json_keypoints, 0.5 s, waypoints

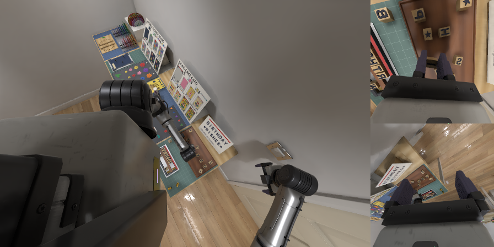R 518 8 1169, 0 0 -100, 0 -100 0, 94. L 187 233 894, -2 42 -91, 100 6 1, 25. Base. Head 85 68. Camera 165 57 1776, 3 37 -93, 100 -9 0
{"right": {"points": [517.7, 8.4, 1288.8, 517.7, 65.5, 1168.9, 517.7, -48.5, 1168.8]}, "left": {"points": [189.7, 182.8, 1003.5, 209.7, 234.2, 894.6, 164.9, 231.6, 894.3]}, "base": [0.0, 0.0, 0.000], "head": [1.484, 1.186]}

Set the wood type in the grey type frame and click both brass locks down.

{"right": {"points": [517.6, 8.2, 1288.5, 517.6, 65.1, 1168.5, 517.6, -48.9, 1168.5]}, "left": {"points": [113.3, 93.1, 1001.6, 112.9, 147.5, 892.7, 76.0, 132.6, 892.7]}, "base": [-0.1, 0.2, 0.000]}
